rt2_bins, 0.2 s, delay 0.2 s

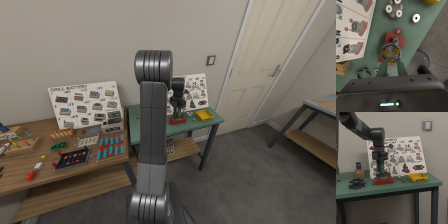R 525 -251 937, 0 0 -100, -86 -50 0, 26. Base. Camera -84 -23 1427, 78 -21 -59, -26 -97 0

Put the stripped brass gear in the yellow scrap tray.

0 128 128 128 128 128 128 226 128 128 128
